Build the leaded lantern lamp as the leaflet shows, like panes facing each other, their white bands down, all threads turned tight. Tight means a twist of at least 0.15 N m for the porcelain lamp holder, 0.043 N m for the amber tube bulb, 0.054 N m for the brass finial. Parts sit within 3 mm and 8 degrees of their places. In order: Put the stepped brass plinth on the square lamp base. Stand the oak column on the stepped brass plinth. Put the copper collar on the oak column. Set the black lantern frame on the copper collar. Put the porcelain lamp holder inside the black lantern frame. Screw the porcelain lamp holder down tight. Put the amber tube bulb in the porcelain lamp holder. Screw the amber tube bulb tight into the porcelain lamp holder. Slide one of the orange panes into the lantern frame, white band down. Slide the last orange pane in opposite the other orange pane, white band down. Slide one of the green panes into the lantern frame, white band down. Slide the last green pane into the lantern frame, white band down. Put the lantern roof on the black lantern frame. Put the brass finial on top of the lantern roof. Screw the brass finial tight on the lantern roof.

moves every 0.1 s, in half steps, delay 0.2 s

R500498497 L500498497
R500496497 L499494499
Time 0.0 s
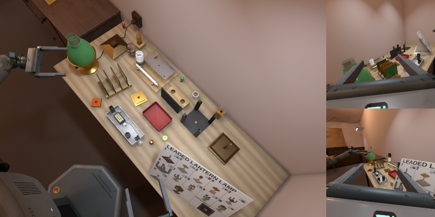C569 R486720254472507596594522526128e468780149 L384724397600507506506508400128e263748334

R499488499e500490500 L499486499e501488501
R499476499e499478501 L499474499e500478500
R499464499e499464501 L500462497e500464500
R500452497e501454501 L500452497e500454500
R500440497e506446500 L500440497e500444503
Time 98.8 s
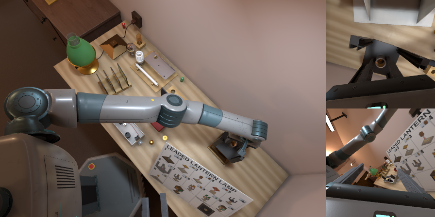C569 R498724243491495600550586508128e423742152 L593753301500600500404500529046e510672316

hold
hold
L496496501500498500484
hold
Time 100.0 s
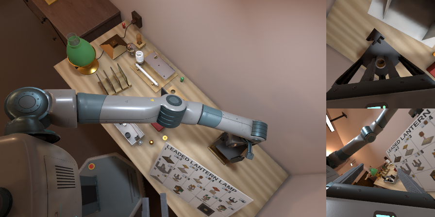C569 R498724243491495600550586508128e423742152 L592753301500600500400500505035e510673316

L497496501498594499500
L499496504501586498500
L497496501501572498500
L499496504501558498500
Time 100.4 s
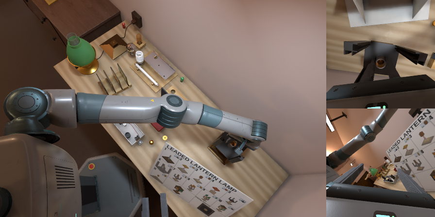C569 R498724243491495600550586508128e423742152 L592753301499600500417500556036e510672316

L497496501500542500504
L497496501500532500500
L496496501500520500500
hold
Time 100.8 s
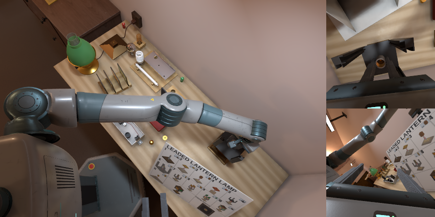C569 R498724244491495600550586508128e423742152 L593753301500600500442500582035e510672317

L496498501500506500504
hold
hold
hold
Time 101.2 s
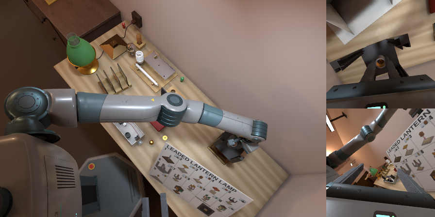C569 R498724244491495600550586508128e423742152 L593753301500600500449500586035e510672316

hold
hold
L496498501500500500516
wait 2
L496496501
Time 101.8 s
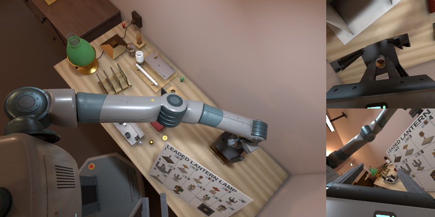C569 R498724244491495600550586508128e423742152 L593753301500600500450500586043e510671316

hold
hold
hold
hold
hold
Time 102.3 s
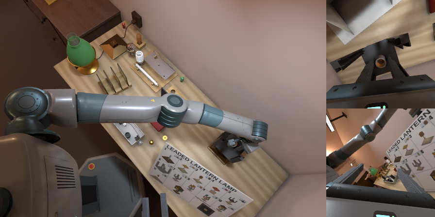C569 R498724243491495600550586508128e423742151 L593753301499600500450500586050e510671316

hold
L493496502
hold
L493498502
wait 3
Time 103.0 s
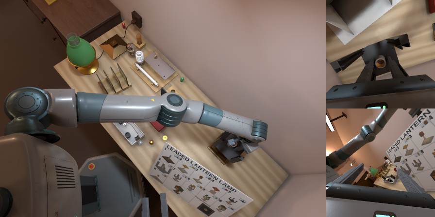C569 R498724243491495600550586508128e423742151 L592753301499600500450500586050e510671316

L496496501501500498479
hold
hold
hold
L496498501500504500500
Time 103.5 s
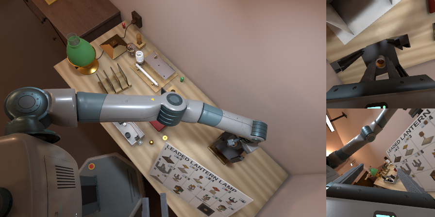C569 R498724243491495600550586508128e423742152 L592753301500600500450500586034e510672317

L496498501500522500494
L496498501500542500500
L496498501500554500500
L497498501500552500500
L497498501500542500500
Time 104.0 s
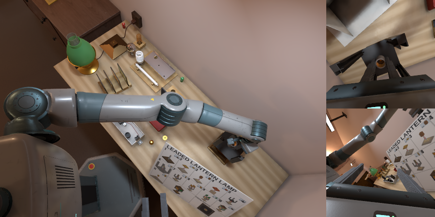C569 R498724243491495600551586508128e423742151 L592753301500600500457500590035e510672317

L496498501500532500500
L494498500500520500500
hold
hold
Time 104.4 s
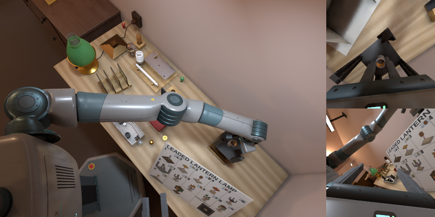C569 R498724244491495600550586508128e423742152 L593753301500600500481500598036e510671317

hold
L496498501500502500515
hold
hold
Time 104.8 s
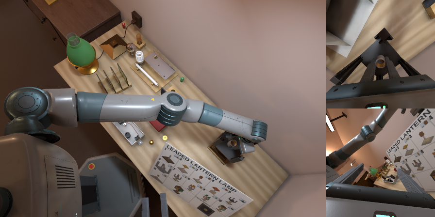C569 R498724243491495600550586508128e423742151 L593753301500600500484500599035e510671317

hold
hold
hold
L495468503
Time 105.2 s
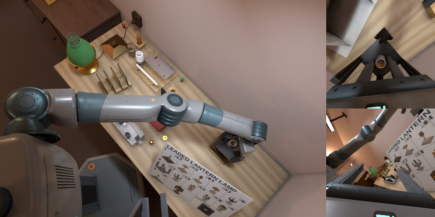C569 R498724243491495600550586508128e423742151 L593754301500600500485500599050e510671317

L492442504
L486430512500492500500e493490550
L472438523500482500500e486500565
L455452543500470500500
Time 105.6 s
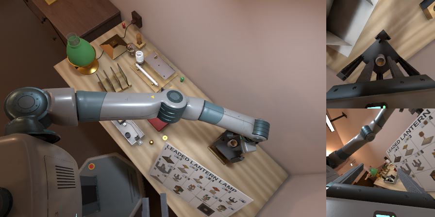C569 R498724243491495600550586508128e423742151 L592748301500600500485500599050e510670320

L441466561498460499500
L430480577498454499500
L425488588497452501500
L422494595499452502500
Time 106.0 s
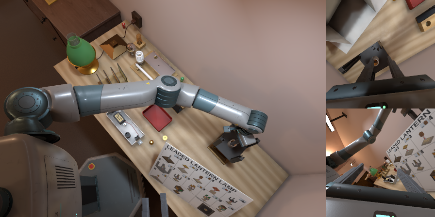C569 R498724243491495600550586508128e423742151 L585741309501600500468500595050e506671335

L421498599499450502500
L420500603499450502500
L419504605499452502500e426526590
L420504609499452502500
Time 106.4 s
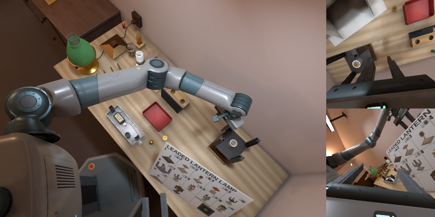C569 R498724244491495600550586508128e423742152 L573740325500600500442500581050e495676355

L420508609500452500500
L420506611500452500500
L420508609500452500500
L418508609499452502500
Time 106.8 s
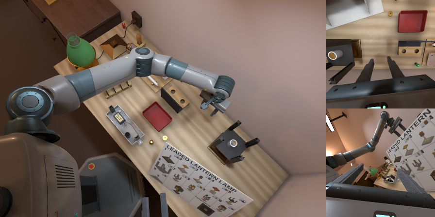C569 R498724244491495600550586508128e423742152 L560741343500600500421500562050e482680371

L418508609499450502500
L420508611499450502500
L420508611500452500500
L418508609500452500500
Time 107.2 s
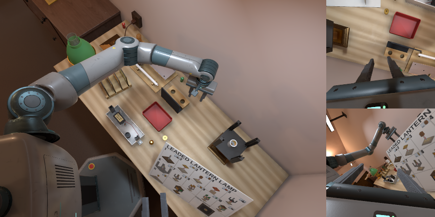C569 R498724244491496600550586508128e423742152 L546743362500600500407500537050e466680384

L418506609500452500500e410496548
L418508609500452500500
L418508609500452500500
L418508609502452501500
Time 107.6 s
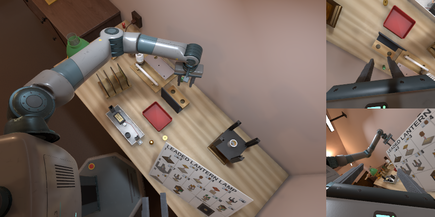C569 R498724244491496600550586508128e423742152 L533744381500600500400500509050e451679394

L418506609502450501500
L418506609500450500500
L416508608500452500500
L416506608500452500500
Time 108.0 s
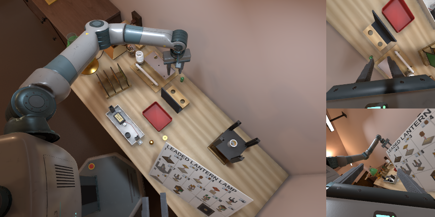C569 R498724244491496600551586508128e423742152 L519746400500600500402500480050e436677400

L418506609500452500500
L419506607500452500500
L419506607502452501500
L417508606502452501500
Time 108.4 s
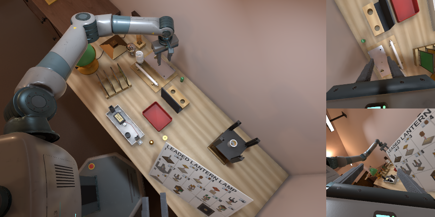C569 R498724244491496600551586508128e423742152 L506748418500600499412500453050e423672405

L416508608502452501500
L418506609500450500500
L418506609500450500500
L418506609502452501500
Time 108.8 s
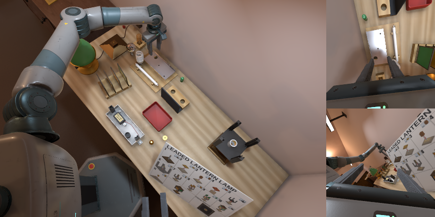C569 R498724244491496600550586508128e423742152 L492750437500600500428500430050e414667407

L420506609502452501500
L422506610502452501500
L427506607502452501500
L438506594502460501500
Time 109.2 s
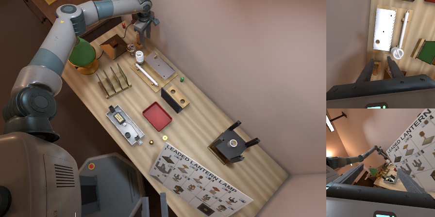C569 R498724244491496600550586508128e424742152 L478751456500600499451499413050e411665408

L450504573502468501500
L470502543
hold
L494496505502498501500
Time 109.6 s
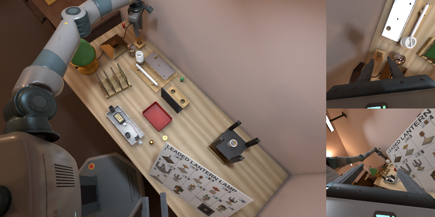C569 R498724244491496600550586508128e424742151 L469753471500600499472499404050e415667407

hold
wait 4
L500498494
L502496492
hold
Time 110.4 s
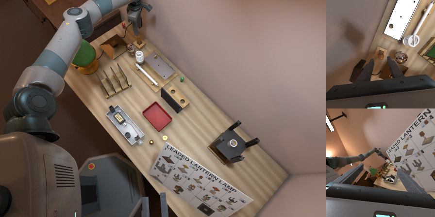C569 R498724244491496600550586508128e424742151 L468753473500600500474500403050e417667407

hold
hold
hold
L497520497
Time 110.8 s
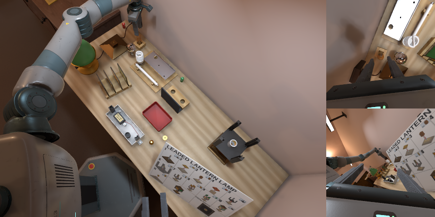C569 R498724244491496600550586508128e424742151 L468753473500600500474500403050e417667407

L497542497500498500500
L499564497500496500500
L499570497
L499568497
L499560497502498501500
